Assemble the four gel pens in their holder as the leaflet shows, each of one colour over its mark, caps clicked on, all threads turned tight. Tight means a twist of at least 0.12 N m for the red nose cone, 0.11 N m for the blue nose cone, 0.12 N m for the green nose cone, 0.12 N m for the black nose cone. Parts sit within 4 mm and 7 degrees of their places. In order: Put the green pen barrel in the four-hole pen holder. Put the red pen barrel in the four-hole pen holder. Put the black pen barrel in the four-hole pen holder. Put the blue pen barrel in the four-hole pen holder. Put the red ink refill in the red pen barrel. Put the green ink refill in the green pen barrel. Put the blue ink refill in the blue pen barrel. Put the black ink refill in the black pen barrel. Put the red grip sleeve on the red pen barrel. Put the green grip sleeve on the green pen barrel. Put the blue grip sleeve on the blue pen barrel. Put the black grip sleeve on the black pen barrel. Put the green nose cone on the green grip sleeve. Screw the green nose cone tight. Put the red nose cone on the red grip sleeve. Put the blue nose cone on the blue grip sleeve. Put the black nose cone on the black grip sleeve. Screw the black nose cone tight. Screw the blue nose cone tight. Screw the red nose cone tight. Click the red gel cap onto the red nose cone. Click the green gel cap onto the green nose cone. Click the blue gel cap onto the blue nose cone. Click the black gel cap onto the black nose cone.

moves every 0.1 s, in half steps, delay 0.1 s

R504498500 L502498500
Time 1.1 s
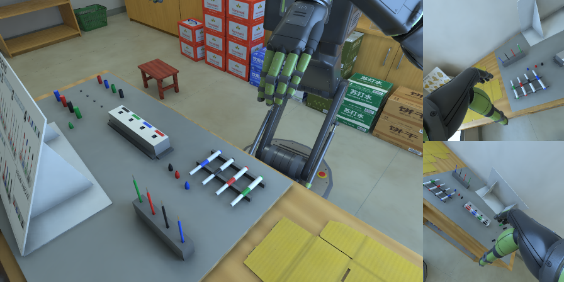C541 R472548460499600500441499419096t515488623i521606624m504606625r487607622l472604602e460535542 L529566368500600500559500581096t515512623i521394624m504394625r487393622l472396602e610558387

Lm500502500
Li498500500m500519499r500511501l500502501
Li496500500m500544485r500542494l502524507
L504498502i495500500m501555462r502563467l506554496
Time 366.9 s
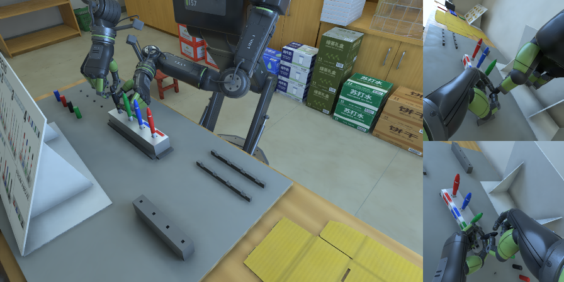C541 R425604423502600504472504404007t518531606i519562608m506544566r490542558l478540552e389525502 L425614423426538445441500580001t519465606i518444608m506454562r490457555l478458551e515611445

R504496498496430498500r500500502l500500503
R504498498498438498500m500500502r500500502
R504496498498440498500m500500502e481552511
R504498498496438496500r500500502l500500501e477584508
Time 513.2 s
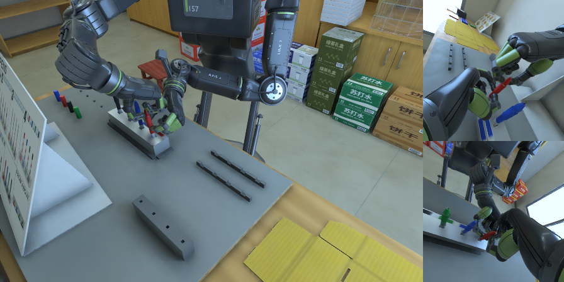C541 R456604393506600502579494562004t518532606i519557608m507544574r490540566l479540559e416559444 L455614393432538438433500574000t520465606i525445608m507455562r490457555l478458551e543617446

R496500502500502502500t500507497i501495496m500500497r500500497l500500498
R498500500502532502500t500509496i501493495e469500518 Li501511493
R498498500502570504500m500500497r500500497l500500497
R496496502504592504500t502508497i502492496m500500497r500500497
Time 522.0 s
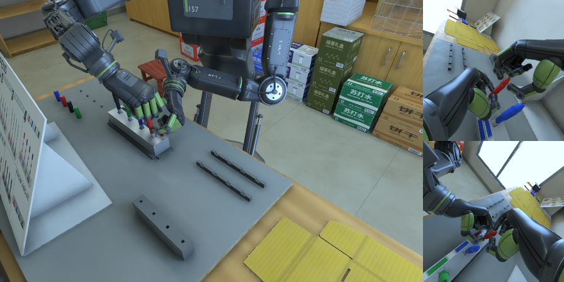C541 R455604393504600502597497475007t518531606i518562608m506544573r490541565l478539558e392561461 L455614393432538438433500574000t518465606i519444608m507455562r490457555l478458551e543618445

R506498502496392498500t499505500i500495500
R506498504496390498500r500500501
R504498504496404498500t500504500i500494499
R502496504498444500500t500498500i500499499
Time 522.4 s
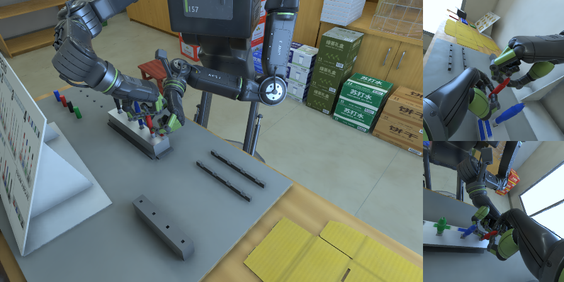C541 R455605393505600502590495542002t517534606i518559608m506544574r490541566l478539560e409561448 L455614393432538438433500574000t518465606i519444608m507455562r490457555l478458551e543618445

R500498502498480502500t501501498i501496497m500500499r500500499l501500499 Lt500489495
R498498502t501505496i502493496m500500497r500500497l501500497 Lt499493497i502508495
R498498502500512504500t500505497i501494497e492496503 Lt499494497
R500498500502548504500t500503499i500496499m500500497r500500497l501500497 Lt500493496i502509494
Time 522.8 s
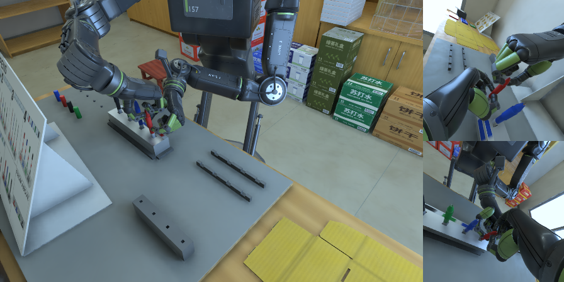C541 R456605394505600502577495563001t518535605i519557607m506544572r490541564l479539558e416559444 L455614393432538438433500574000t518465606i519444608m507455562r490457555l478458551e543618445

R498498500504580502500m500500497r500500497l501500498e424512544 Li501509494
R498498502504594502500i501496498m500500497l500500498
R498498502504596502500t501505498i501495497m500500497r500500497l500500498
R500498502504598502500i501494497m500500497l500500498
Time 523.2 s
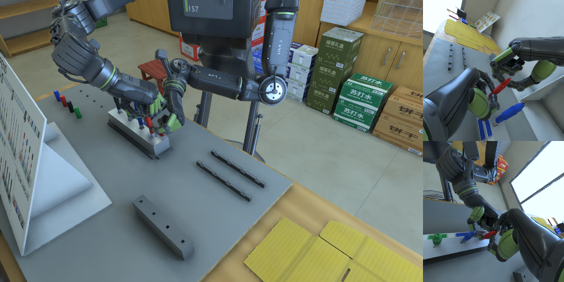C541 R455605393503600502598496520001t517535606i519557608m506544569r491540561l479539555e403561452 L455614393432538438433500574000t517465606i520444608m507455562r490457555l478458551e543618445

R500498500504598502500t501507497i501493497m500500497r499500497l500501498
R500498502502592502500t501508496i501493496m500500497l500501498e450484546
R500498502502588502500i501492496r500501498l500501498
R500498502502586502500m500501498
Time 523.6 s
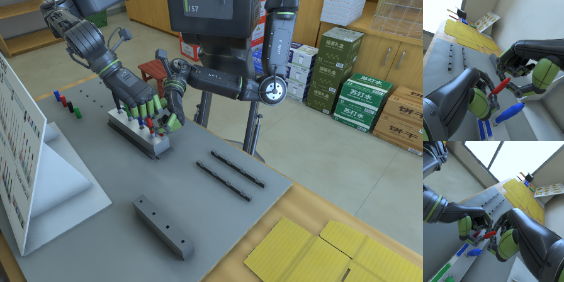C541 R454604393503600502584499445000t517535606i519556607m506544564r490540558l479540552e390561463 L455614393432538438433500574000t517465606i520444608m507455562r490457555l478458551e543618445

R500498502502586502500t502510496i502491496r500501499l500501499e489496513
R502498502504584500500r499501499 Lt501492497
R502500502504586502500
R502500502504590504500
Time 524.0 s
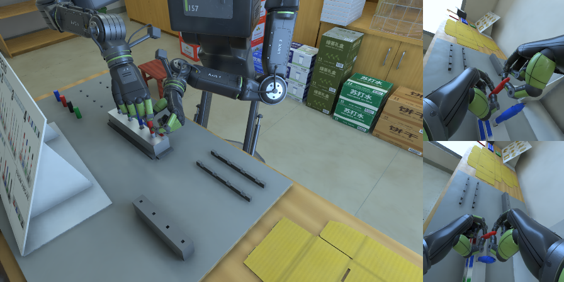C541 R454604393504600502536501407001t517535606i520556608m506545563r490542556l478541551e387558466 L455614393432538438433500574000t517465606i520444608m507455562r490457555l478458551e543617445

R502500502504594504500i501491494r500502499 Lt501491496i501511493
R504500502504596502500e550504450 Lt501490495i501512492
R504500502506598502500 Lt501489495
R504500504504576504500
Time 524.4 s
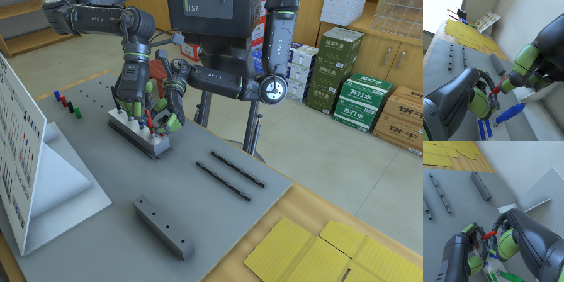C541 R454604393505600502469503405001t516535606i519556608m506545563r490543556l478541551e394559459 L455614393432538438432500574000t518464606i522444608m507455562r490457555l478458551e543617445

R504500502504538504500
R502500502
R500498502502502500500
hold
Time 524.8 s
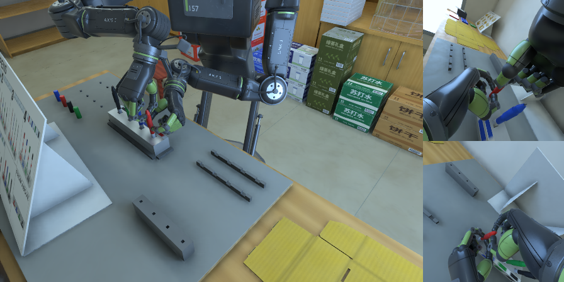C541 R454604394504600502445504416001t516535606i519556608m506545563r490543556l478541551e401560453 L455614393432538438432500574000t518464606i522444608m507455562r490457555l478458551e543617445

R502500502
Rt502505498i500495497
Rt500499500i500499500
Rt500498500i500502500
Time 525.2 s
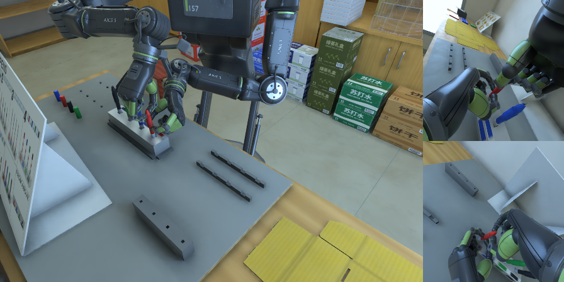C541 R454604394504600502445504416001t516535606i519556608m506545563r490543556l478541551e401560453 L455614393432538438433499574000t518464606i522444608m507455562r490457555l478458551e543617445

Rt500496501i500505500
Rt500496501
Rt500497500 Lt502489494i499512492
Rt501500499i500503500m500499502r500499502l500500502
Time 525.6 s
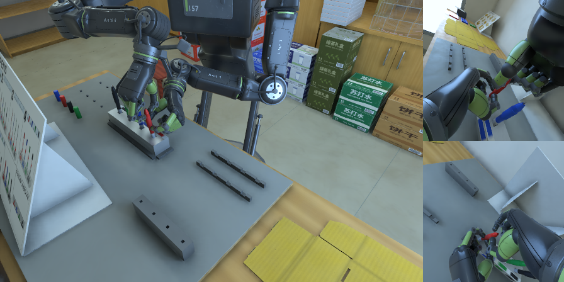C541 R454604394504600502445504416007t516530607i519560608m506545563r490543556l478541551e401560453 L455614393432538438433500574000t518465606i522445608m507455562r490457555l478458551e543617445

Ri499502500m500499506r500498504
R502498500500476500500t501502500r500496505l501498505
R502498500498432500500m500500506r500498505l500499503e453490536 Lt502493496i501508495
R500498502496402498500m500500506r500500504l501498504 Lt502496498i501505497
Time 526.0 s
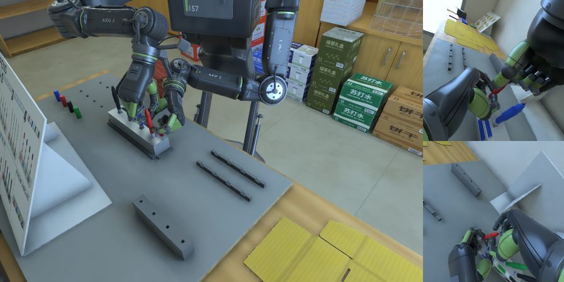C541 R455604393504600503457504410007t517531606i518563608m506544568r490540560l478540555e400560454 L455614393432538438433500574000t518465606i519444608m507455562r490457555l478458551e543617445

R498496502494392496500m500500504r500501503 Lt501496498
R500496500494396496500r500500502l501499503e454484547
R502496500494408496500m500500501r500500502 Li500506496
R502496498496416496500 Lt501495498i500507496
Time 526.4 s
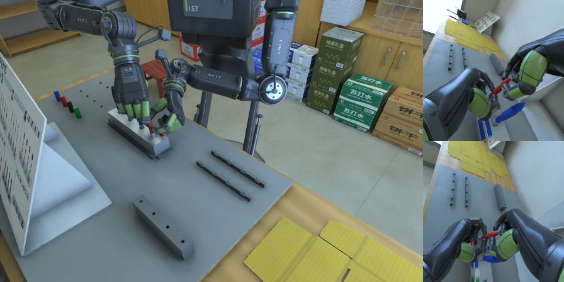C541 R454604393503600502531501405007t517531607i518563608m506544573r490540564l479539558e389558464 L455614393432538438433500574001t518465606i520444608m507455562r490457555l478458551e543617445

R502498498496418496500 Lt501494497
R502496500496418496500 Lt502493497i502508495
R504496502496416496500 Lt502492496i502509494
R504498502494410498500 Lt502491496i502510494
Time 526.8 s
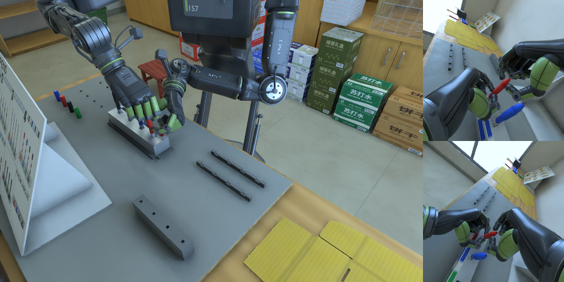C541 R454604393503600502574499433006t517532607i518563608m506543574r490541565l479539559e388558465 L455613393432538438433500574001t518465606i519444608m507455562r490457555l478458551e543617445

R506498500494406498500r500500501
R506498502496400498500 Lt501490495i502511493
R506498502496394498500t500502500i500497500 Lt502488494i503512492
R504498502494390498500t500505500i500495500 Lt501489495i502511493
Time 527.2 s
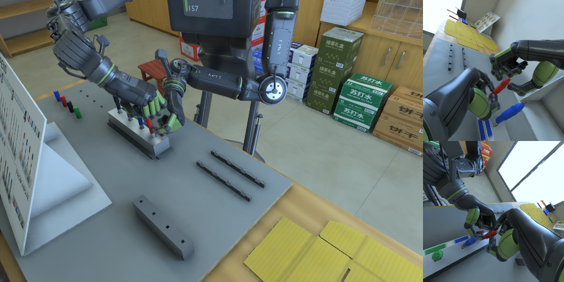C541 R455605393504600502600496496006t517532607i518563608m506543574r490540566l479539559e398562456 L455614393432538438433500574001t518465606i519444608m507455562r490457555l478458551e543617445

R504496504494390498500i500495500 Lt501492496i501509494
R502496504498420500500i501494500
R502496504500464502500t500498499i500498499 Lt501496498i501506497
Rt501502497i501495496m500500499r500500499l500501499
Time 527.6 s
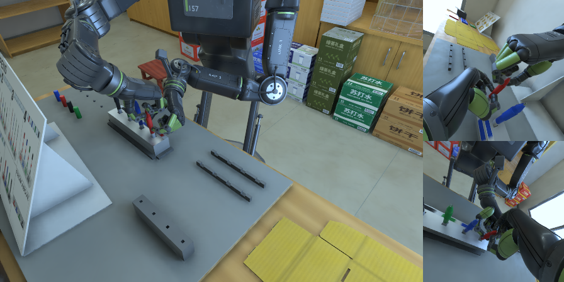C541 R456605393505600502577494563001t517535607i518559609m506543574r490540566l479539559e416559444 L455614393432538438433500574001t518465606i519444608m507455562r490457555l478458551e543617445

Rt501506496i501493495m500500497r500500497l500500497 Li501505497
R498498500500528502500t501509495i502492495l501500497e473500512
R498498500502566502500i502491496m500500497r500500497l501501497 Lt501494498i501506497
R498496502504590502500t501509496m500500497r500500497 Li501506496
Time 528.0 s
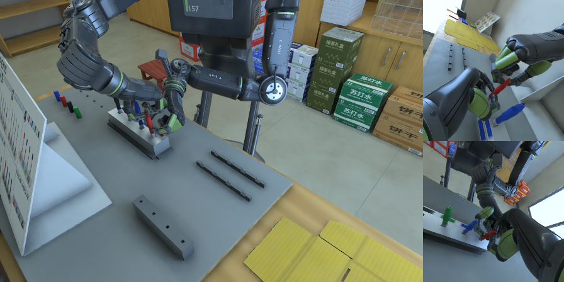C541 R456605393504600502583495555000t517535605i519557607m507544571r490540563l479539556e415559444 L455614393432538438433500574001t518466606i519444608m507455562r490457555l478458551e543617445

R498496502504598502500m500500497l500500498e415512558 Lt501494497
R498498500504598502500m500500497r500500497l500500498
R498498502504598502500m500500497l500500498 Lt501493497i502507495
R500498502502596502500
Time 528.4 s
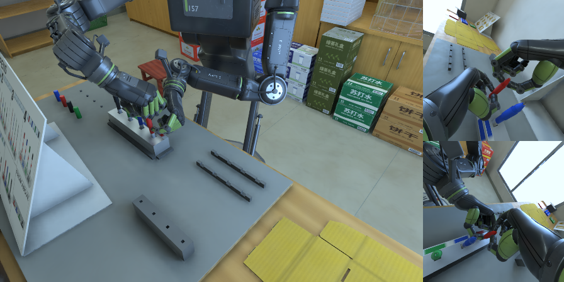C541 R455605393503600502600497497000t517535606i520557608m507544568r490540560l479540554e398561456 L455614393432538438433500574001t518465606i519444608m507455562r490457555l478458551e543617445

R500498502502592502500m500500497r500501497l500501498 Li502508495
R500498502502588502500
R502500502502584502500
R502500504502584502500m500501499r500501499l500501499
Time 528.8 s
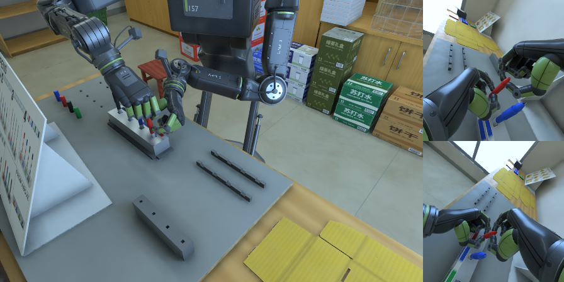C541 R454604393503600502571499429000t517535606i520557608m507544564r490541557l478541552e388559465 L455614393432538438433500574000t518465606i520444608m507455562r490457555l478458551e543617445

R502498504504586502500
R502498502504588502500 Lt501493497i501509494
R502500502504592502500t503509496r499501499
R502500502504596502500 Lt501492497i500510494
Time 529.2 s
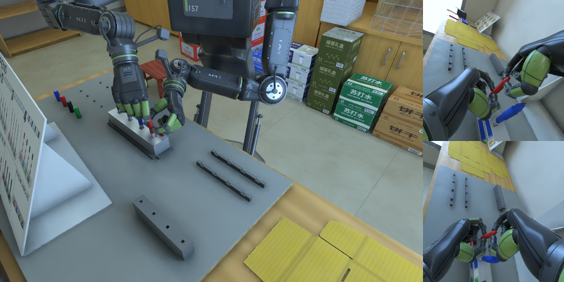C541 R454604393504600502515501401000t517535606i520557608m507545563r490542556l478542551e388557465 L455614393432538438433500574000t519465606i521444608m507455562r490457555l478458551e543617445

R504498504504596504500
R504498502504590504500 Lt501491496i500511493
R504498502504558502500 Lt502489494i503513491
R502498502
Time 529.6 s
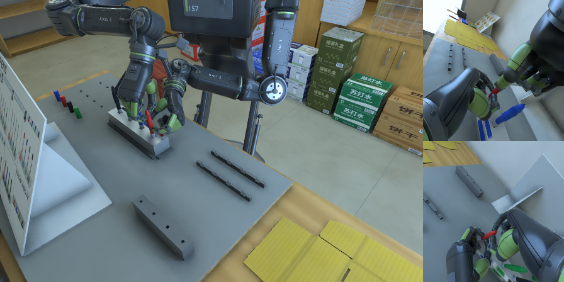C541 R454604394504600501452503413000t517535606i520556608m507545563r490543556l478542551e398559455 L455613393432538438432500574000t518464606i519444609m507455562r490457555l478458551e543617445

hold
Rt502507497i500493496
Rt502506497i500494497
Rt501502499i501498499
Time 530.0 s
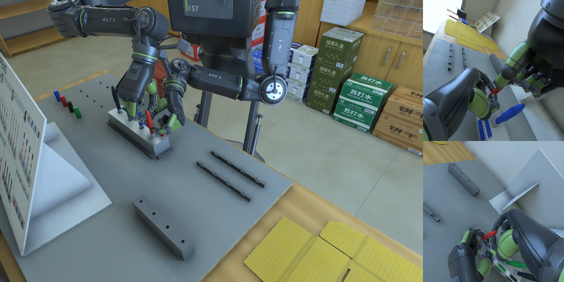C541 R454604394504600502448504415000t517535606i519556608m507545563r490543556l478542551e400559454 L455613393432538438433500574000t518464606i518444609m507455562r490457555l478458551e543617445

Rt500499500i501501500
Rt500497500i501503500
Rt500495501i500505500
hold
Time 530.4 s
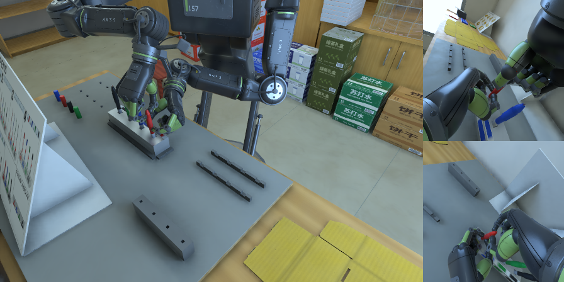C541 R454604394504600502448504415004t517532606i520558608m507545563r490543556l478542551e400559454 L455613393432538438433500574000t518465606i518444608m507455562r490457555l478458551e543617445

Rt500498500 Lt502491496i503511493
Rt500501499i499502500m500499504r500498503l500499501 Lt502490495i503512492
Rm500498507r500498506l501498505 Lt501491496i501511493
Ri499501500m500499507r500499505l500498504 Lt500490495
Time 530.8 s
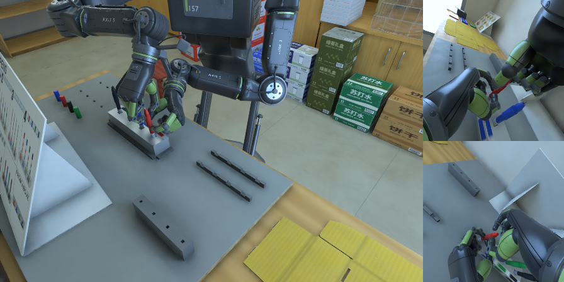C541 R454604394504600502448504415008t517530607i519562608m507544565r490541557l478541551e400559454 L455614393432538438433500574000t518465606i520444608m507455562r490457555l478458551e543617445

Rm500500506r500500503 Lt502489495
Rr500500502l500500502 Lt502489494i503512492
Rr500500502
Rr500500502
Rr500500502l501500502
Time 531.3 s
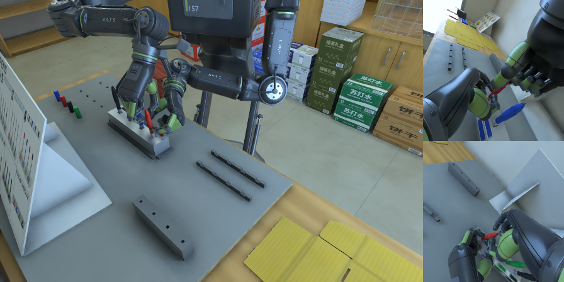C541 R454604394504600502448504415007t517531606i518563608m507543573r490541563l478540556e400559454 L455613393432538438433500574001t518465606i519444608m507455562r490457555l478458551e543617445

R502498502500494500500 Lt502486492i503514490m500500501r499500501
R504498500498456500500 Lt503477486i505521483
R504498498496414500500e448494544 Lt504474482i506524479
R502498500496394498500 Lt504474483i506524480
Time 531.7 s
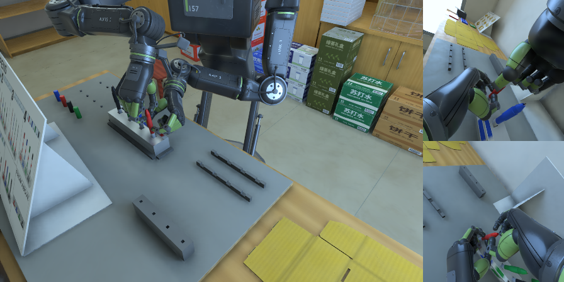C541 R455604393503600503468504405007t517531606i518563608m507543573r490541564l479540558e398559455 L455614393432538438433500574000t518465606i519444608m507455563r489457556l478458551e543617445

R502496502496392496500r500500501e450482548 Lt504473481i506525478r500500499
R502496500494402496500l500500501
R502496498494412496500m500500501
R504498498496416496500
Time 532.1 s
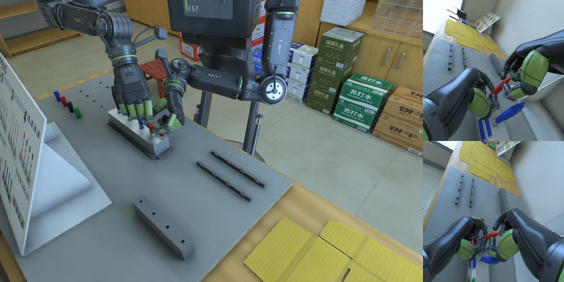C541 R455604393502600502533502406007t517531606i518563608m507543573r490541565l479540558e388556465 L455613393432538438433500574000t518464607i519444608m506455563r490457556l478459551e543617445

R504496498496416496500
R504496500496416496500
R504496500496412498500e532530472
R506498502496402498500e554536454
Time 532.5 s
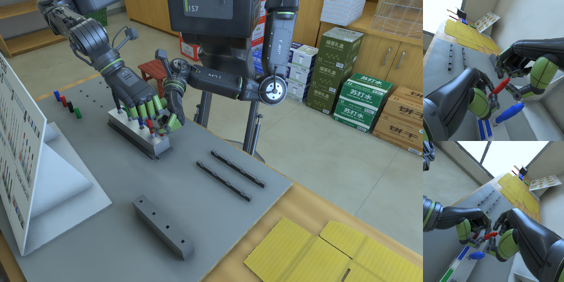C541 R455604393503600502586498449007t517531606i518563608m507543574r490541565l478540559e389559464 L455613393432538438433500574000t518464607i519444608m506455563r490457556l478459551e543617445

R506498502496414496500
R504498502498454498500
R502498502498486500500
hold
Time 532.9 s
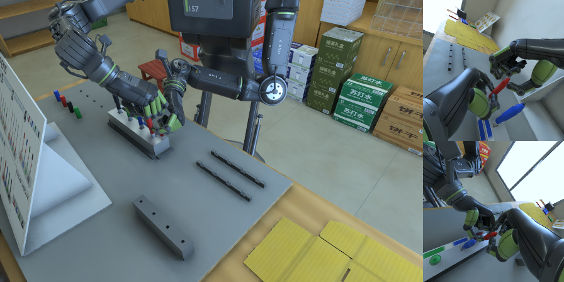C541 R456604393504600502600496494007t517531606i518563608m507543574r490541565l478540559e398564456 L455613393432538438433500574000t518464607i519444608m506455563r490457556l478459551e543617445

hold
hold
R500498502
R498500502t500505500i500495500
hold
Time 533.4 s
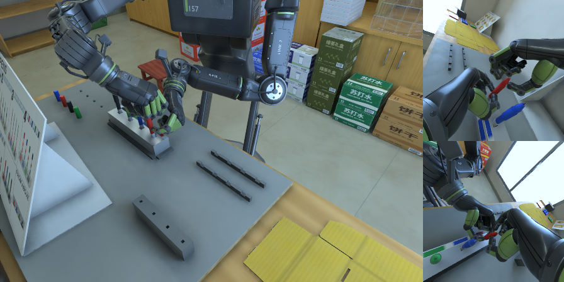C541 R455604393504600501600496495007t517531606i518563608m507543574r490541565l478540559e398564456 L455613393432538438433500574000t518464607i519444608m506455563r490457556l478459551e543617445

Ri500494499
Rt500497500i500494500
Rt501502498i501495498
Rt502514492i503487491m500500498r500500498l501500499
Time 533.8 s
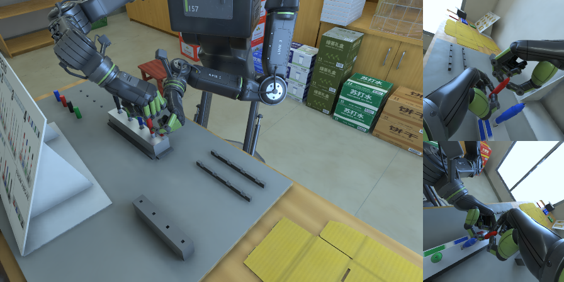C541 R455605393504600501600496495002t517533606i518557609m507543574r490541565l478540559e398564457 L455613393432538438433500574000t518464607i519444608m506455563r490457556l478459551e543617445

Rt503524485i505480483m500500497r500500497l501500497
Rt504525483i506477481m500500497
R500496502t503526482i506475479m500500497r500500497l501500498
Rt504527481m500500497r500500497l500500498
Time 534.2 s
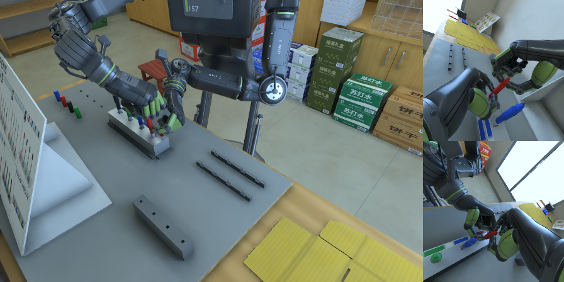C541 R455605393504600501600496495000t518535606i518557608m507543571r490541563l479540556e398564457 L455613393432538438433500574000t518464607i519444608m506455563r490457556l478459551e543617445

Rm500500497l500500498
Rm500500497r500501497l500500498
hold
Rm500500497r500501497l500501498
hold
